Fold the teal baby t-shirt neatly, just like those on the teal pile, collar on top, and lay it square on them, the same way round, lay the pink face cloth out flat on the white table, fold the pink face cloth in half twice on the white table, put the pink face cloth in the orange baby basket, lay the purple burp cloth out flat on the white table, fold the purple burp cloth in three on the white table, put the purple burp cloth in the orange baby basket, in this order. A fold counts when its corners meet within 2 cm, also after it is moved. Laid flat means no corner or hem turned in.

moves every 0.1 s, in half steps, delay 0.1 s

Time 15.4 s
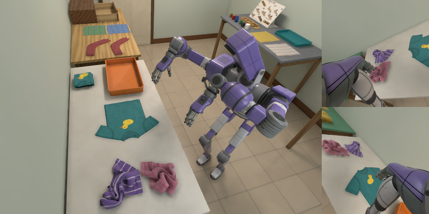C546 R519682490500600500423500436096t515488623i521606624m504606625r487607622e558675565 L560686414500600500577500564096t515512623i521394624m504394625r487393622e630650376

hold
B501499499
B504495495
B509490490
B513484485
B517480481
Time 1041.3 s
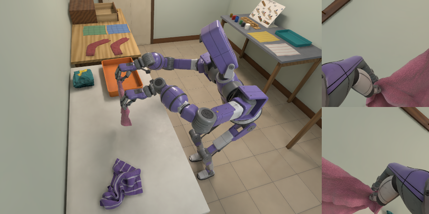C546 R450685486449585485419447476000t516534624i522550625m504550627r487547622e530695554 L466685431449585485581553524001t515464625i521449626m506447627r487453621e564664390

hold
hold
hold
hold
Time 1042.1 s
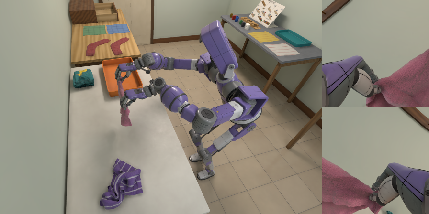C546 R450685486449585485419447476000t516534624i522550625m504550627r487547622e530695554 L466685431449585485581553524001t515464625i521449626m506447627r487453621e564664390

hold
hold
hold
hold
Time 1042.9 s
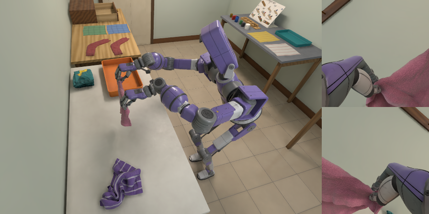C546 R450685486449585485419447476000t516534624i522550625m504550627r487547622e530695554 L466685431449585485581553524001t515464625i521449626m506447627r487453621e564664390

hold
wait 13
B494500500
B480500499
B464500498
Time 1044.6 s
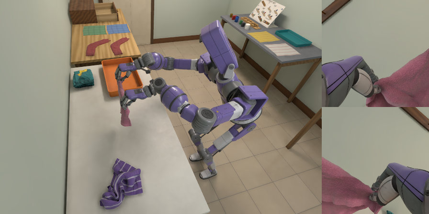C546 R450685486449585485419447476000t516534624i522550625m504550627r487547622e531695554 L466685431449585485581553524001t515464625i521449626m506447627r487453621e564664390

B454500498
B455500499
B467500499
B485500499
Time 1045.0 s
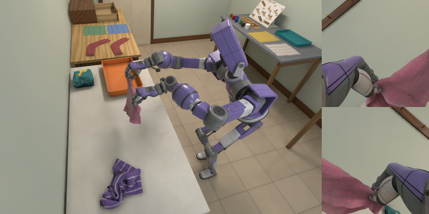C546 R467684492449585485419447476000t516534624i522550625m504550627r487547622e547695559 L483684437449585485581553524001t515464625i521449626m506447627r487453621e580664395

hold
hold
hold
hold
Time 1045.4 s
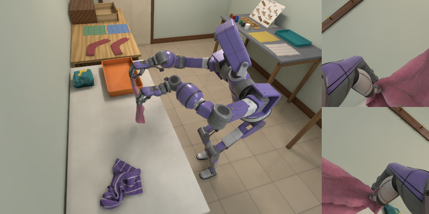C546 R470685493449585485419447476000t516534624i522550625m504550627r487547622e551695560 L486685438449585485581553524001t515464625i521449626m506447627r488453621e583664396

hold
hold
hold
hold
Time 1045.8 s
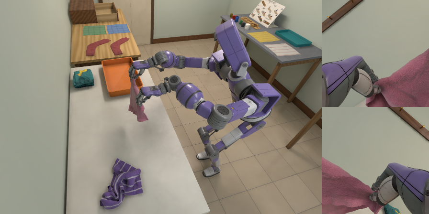C546 R470685493449585485419447476000t516534624i522550625m504550627r487547622e550695560 L486685438449585485581553524001t515464625i521449626m506447627r487453621e583664396

hold
hold
hold
hold
